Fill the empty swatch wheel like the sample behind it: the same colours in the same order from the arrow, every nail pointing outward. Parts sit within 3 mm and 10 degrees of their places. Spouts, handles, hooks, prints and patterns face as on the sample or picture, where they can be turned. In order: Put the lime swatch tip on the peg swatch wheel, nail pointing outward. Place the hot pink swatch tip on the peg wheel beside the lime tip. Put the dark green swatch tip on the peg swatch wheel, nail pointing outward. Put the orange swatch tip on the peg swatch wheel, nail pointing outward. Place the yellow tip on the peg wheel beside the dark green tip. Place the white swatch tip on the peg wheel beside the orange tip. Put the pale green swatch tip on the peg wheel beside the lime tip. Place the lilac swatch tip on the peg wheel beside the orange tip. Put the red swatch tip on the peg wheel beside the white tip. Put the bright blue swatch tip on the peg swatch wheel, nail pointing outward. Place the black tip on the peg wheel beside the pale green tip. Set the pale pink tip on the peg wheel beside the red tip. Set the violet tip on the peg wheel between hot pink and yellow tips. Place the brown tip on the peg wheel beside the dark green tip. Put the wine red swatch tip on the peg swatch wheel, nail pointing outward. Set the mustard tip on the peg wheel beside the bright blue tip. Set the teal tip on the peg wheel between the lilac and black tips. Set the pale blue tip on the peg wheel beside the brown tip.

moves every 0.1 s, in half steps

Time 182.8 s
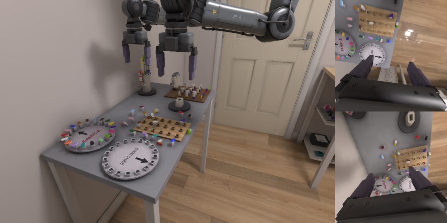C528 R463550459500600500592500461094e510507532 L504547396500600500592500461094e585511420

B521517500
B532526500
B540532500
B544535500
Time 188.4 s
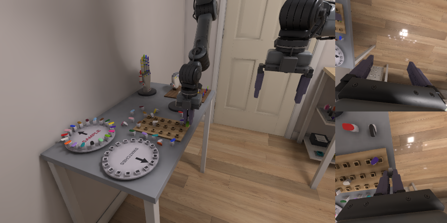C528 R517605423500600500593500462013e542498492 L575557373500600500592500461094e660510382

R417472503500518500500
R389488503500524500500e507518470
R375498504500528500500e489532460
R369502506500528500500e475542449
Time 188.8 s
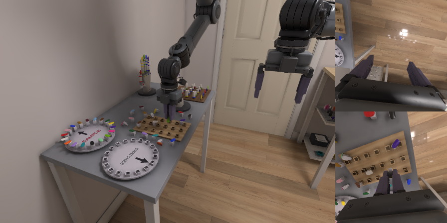C528 R494602424500600500585500447013e542501486 L575557373500600500592500461094e660510382

R371504505500528500500e473546433
R371504505500528500500
R373504505500528500500
R378504507501526502500
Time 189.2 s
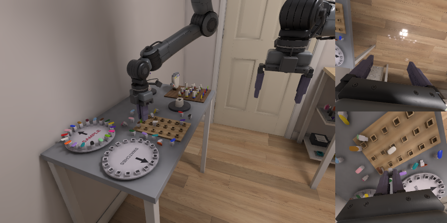C528 R466603425501600500571499430013e535512468 L575557373500600500592500461094e660510382

R389504508501524502500
R420502506500518500500
R450506502501510502500
R478530503503504501500
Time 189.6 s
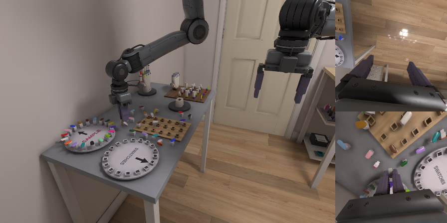C528 R447604426500600500561500420013e524517459 L575557373500600500592500461094e660510382

R494552502
R500552500
R502542499
R500528500
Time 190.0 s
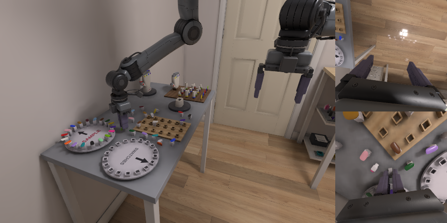C528 R446615427500600501560500420013e518517460 L575557373500600500592500461094e660510382

R500516500
R500508500
hold
hold
R500500500
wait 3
R500500500500500500510
R500500500500500500509
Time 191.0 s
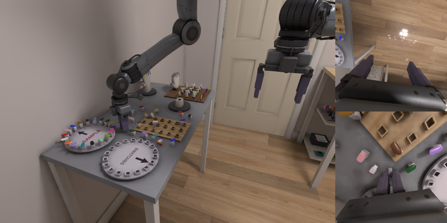C528 R446617427500600500560500420013e517517460 L575557373500600500592500461094e660510382

hold
hold
hold
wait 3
R500478500
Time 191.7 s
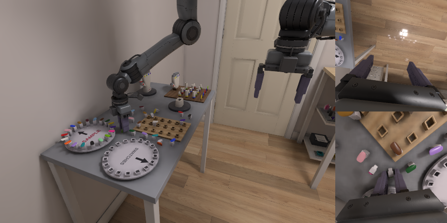C528 R446617427500600500560500420022e517517460 L575557373500600500592500461094e660510382

R500456500500502500504
R500446500501500497500
R499446498506500492500
R494468496513500481500
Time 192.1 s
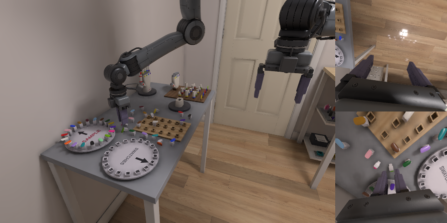C528 R446606427503600502560500420022e521517459 L575557373500600500592500461094e660510382

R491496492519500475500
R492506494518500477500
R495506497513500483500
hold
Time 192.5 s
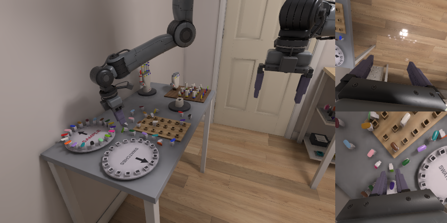C528 R445606425519597514560500420026e510518452 L575557373500600500592500461094e660510382

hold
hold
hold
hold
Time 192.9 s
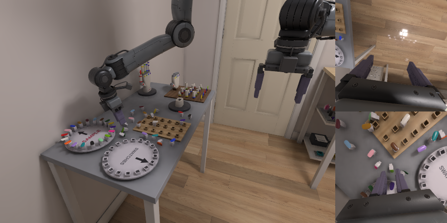C528 R445606425520597515560500420026e509518452 L575557373500600500592500461094e660510382

hold
R506500504500500500494
R511500509501500497500
R514500510
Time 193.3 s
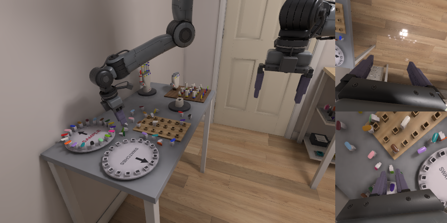C528 R446606426520597515560500420026e510518452 L575557373500600500592500461094e660510382

R511500509
R506500506
hold
R500500500
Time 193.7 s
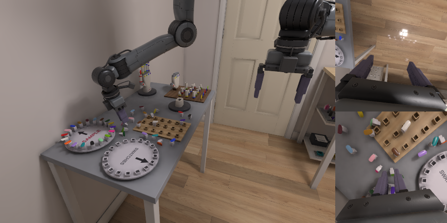C528 R447606428521597515560500420020e512518453 L575557373500600500592500461094e660510382

hold
hold
hold
R500518500
R500536500
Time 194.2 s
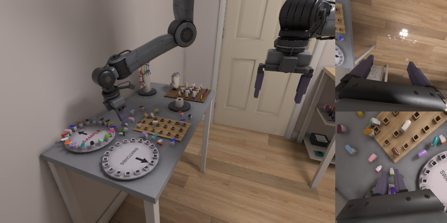C528 R448608428521597515560500420020e511518453 L575557373500600500592500461094e660510382

R500536500
R500530500
R500522500
R498512501
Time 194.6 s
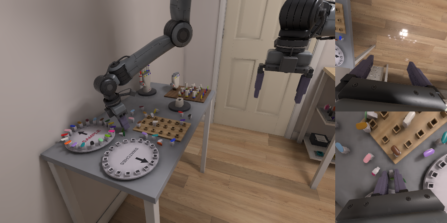C528 R448614428521597515560500420020e507518453 L575557373500600500592500461094e660510382

hold
hold
R502500499500500500480
hold
hold
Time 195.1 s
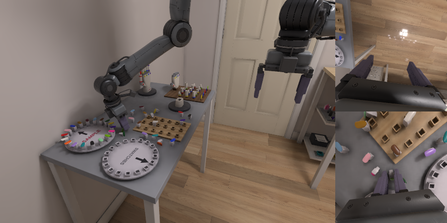C528 R448615428521597515560500420020e507518453 L575557373500600500592500461094e660510382

hold
hold
hold
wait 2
R500480500
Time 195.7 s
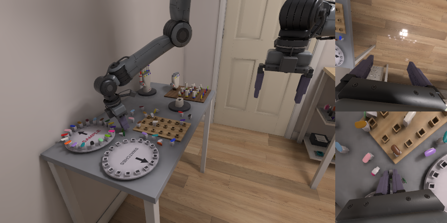C528 R448614428521597515560500420013e507518453 L575557373500600500592500461094e660510382

R500456500
R499444503503502501500
R497444505503508503500
R495460510508520512500
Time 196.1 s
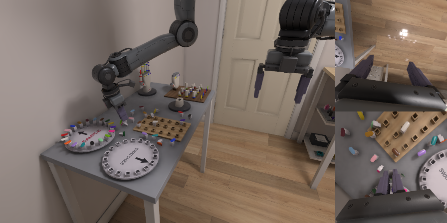C528 R447603428519597516556503417013e513518454 L575557373500600500592500461094e660510382

R493480517516532522500
R488492527522546533500
R484498533522558541500
R482502535520562546500
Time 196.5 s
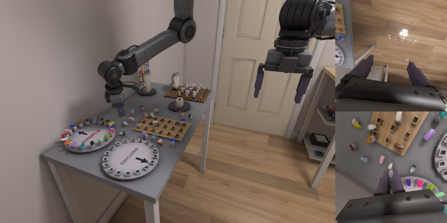C528 R444601435501596528517528405013e513516467 L575557373500600500592500461094e660510382

R485504537517562549500
R485504537513560551500
R484502535510560554500
R484504535506558557500
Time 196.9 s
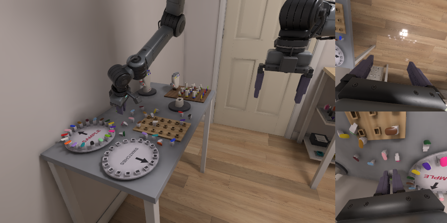C528 R441602442479589542460531414013e503511480 L575557373500600500592500461094e660510382

R484504535503556558500
R484504535500550557500
R487504530498544551500
R490502520496532539500
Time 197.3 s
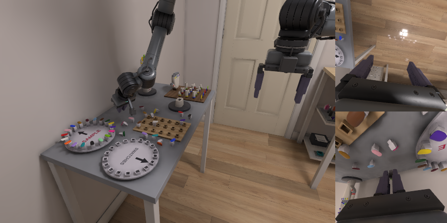C528 R438603450462577552424507435013e492509480 L575557373500600500592500461094e660510382

R494506513498520524500
R498528507499510511500e505512477
R500552500e518518466
R501552497
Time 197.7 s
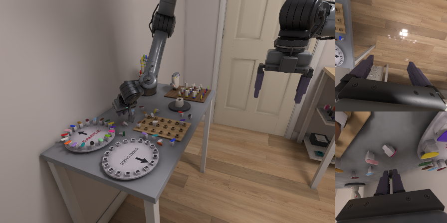C528 R437610451460574554420500440013e493511474 L575557373500600500592500461094e660510382

R501542497
R500530500
R500518500
hold
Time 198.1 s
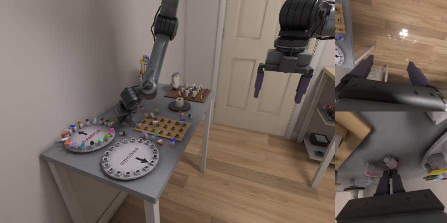C528 R437616451460574554420500440013e495514469 L575557373500600500592500461094e660510382

hold
R500500500500500500510
R500500500500500500509
hold
hold
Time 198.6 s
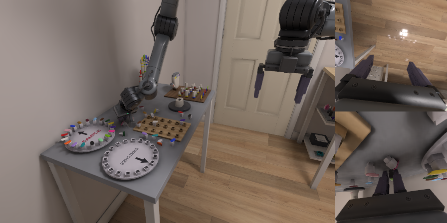C528 R437616451460574554420500440022e495514469 L575557373500600500592500461094e660510382

hold
hold
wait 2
R500478500
R500458500500500500504
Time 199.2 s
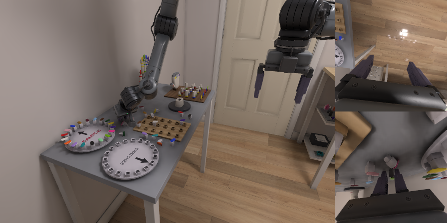C528 R437614451460574554420500440022e495513470 L575557373500600500592500461094e660510382

R499450503
R500454500497500497500
R500474500489500491500
R499492503480500484500
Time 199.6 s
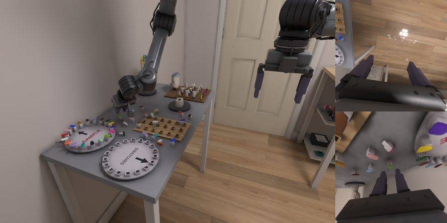C528 R437605450462578551420500440026e495510479 L575557373500600500592500461094e660510382

R499502503469500477500e584498529
R495502504464500474500e596502510
R494502508461500473500e592512478
R496504508461500471500e573522446
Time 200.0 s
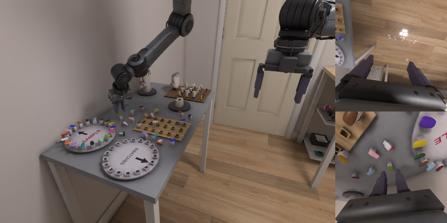C528 R436605451479594528420500440026e514511480 L575557373500600500592500461094e660510382

R496504508463500472500
R497506505466500475500
R501506502475500481500
R501504502483500487500
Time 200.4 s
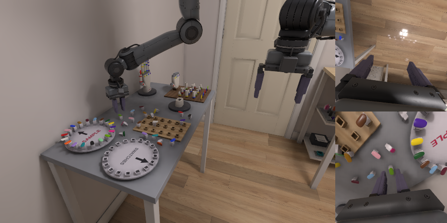C528 R436607452497600504420500440026e519517462 L575557373500600500592500461094e660510382

hold
R501500502497500499500
hold
hold
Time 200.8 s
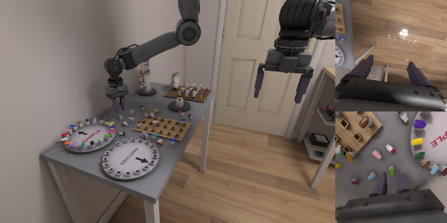C528 R436607453500600500420500440026e518517459 L575557373500600500592500461094e660510382

hold
hold
R498518501
R496538501500498500500
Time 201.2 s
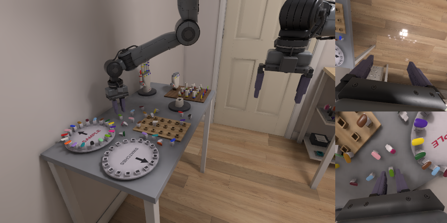C528 R436610453500600500420500440026e517517459 L575557373500600500592500461094e660510382

R499540503
R500534500500498500474
R500524500
R500512500
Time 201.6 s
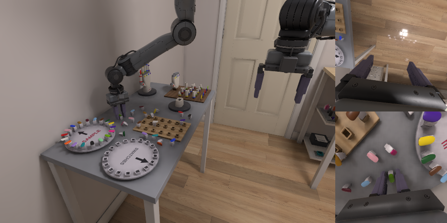C528 R436616453500600500421500439026e513517461 L575557373500600500592500461094e660510382

R500504500
hold
hold
hold
hold
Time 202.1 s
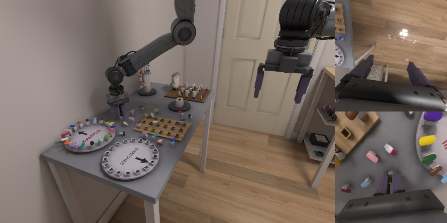C528 R436617453500600500421500439013e513517461 L575557373500600500592500461094e660510382

R500478500e508500504
R499456498
R501446491500498500500
R504444473500494500500
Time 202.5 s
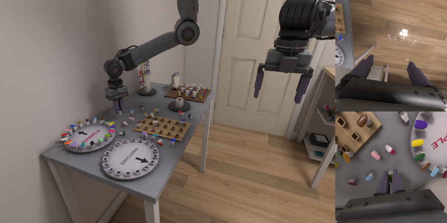C528 R436607451499600500422499438013e517517460 L575557373500600500592500461094e660510382

R506456443502488499500
R507474409499482498500
R511490382499476498500
R512500367500472500500
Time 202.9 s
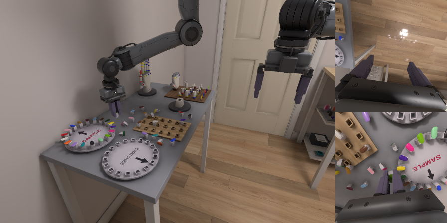C528 R438602429500600500432500426013e518518457 L575557373500600500592500461094e660510382

R513504363500470500500
R514504365500470500500
R514504371498472501500e449502475
R514506384498476501500
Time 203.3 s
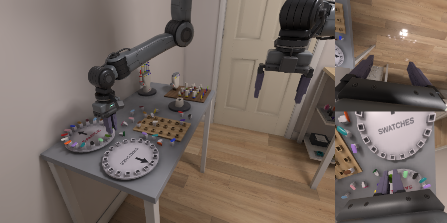C528 R441603400500600500450500413013e509518453 L575557373500600500592500461094e660510382

R507504415500482500500
R506504447499490498500
R503502478497496499500
R501500496498498501500
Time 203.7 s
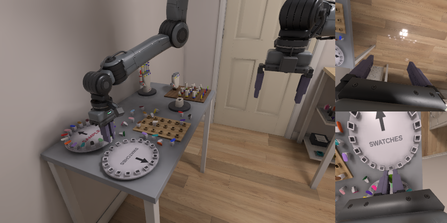C528 R442604390500600500456500410013e503518448 L575557373500600500592500461094e660510382

R500500500
hold
R500502500
R500512500
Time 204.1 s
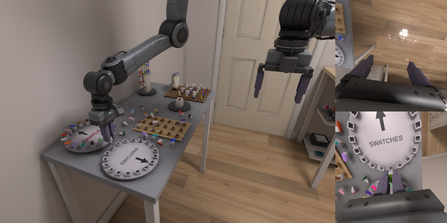C528 R442604390500600500457500410013e503518448 L575557373500600500592500461094e660510382

R500522500
R500526500
R498524501
R498522501
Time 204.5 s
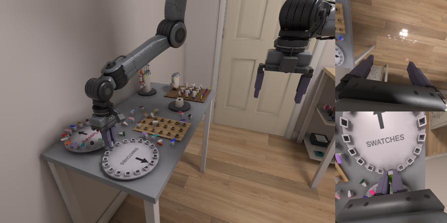C528 R442610390500600500457500410013e501518447 L575557373500600500592500461094e660510382

R500518500
R503516501
R501516502500500500500
R500510500
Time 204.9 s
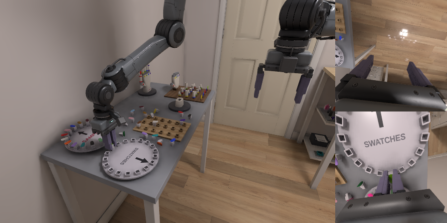C528 R442612390500600500457500410013e500518446 L575557373500600500592500461094e660510382

hold
hold
R500502500500500500510
R500500500500500500506
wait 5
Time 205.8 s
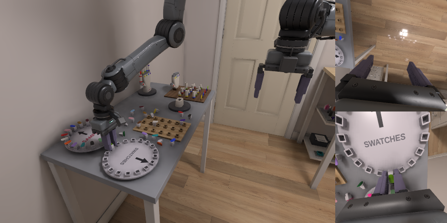C528 R442612390500600500457500410019e500518446 L575557373500600500592500461094e660510382

R501478502
R501458502500500500507
R501458510499498496500
R500466525499496492500
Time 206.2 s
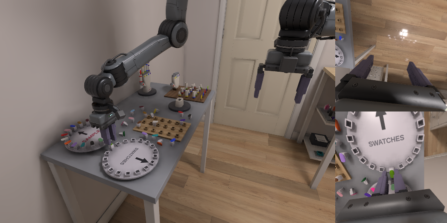C528 R442606391501600499457500410020e503518448 L575557373500600500592500461094e660510382

R499482559497492484500
R498496594494488475500
R500504618491486467500
R500506626490484463500
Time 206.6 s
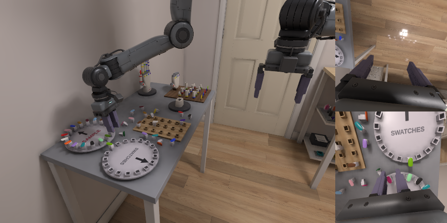C528 R442603410519598495465502406026e507519443 L575557373500600500592500461094e660510382

R503508628488484464500
R503506621487484467500e423490505
R501504592489488474500e429490520
R496502558494492483500e449490519
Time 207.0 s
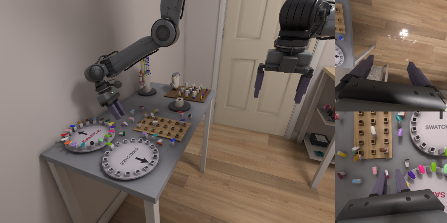C528 R442605435542590490476500403026e494517442 L575557374500600500592500461094e660510382

R498502526497496491500
R499500509
L500500500
hold
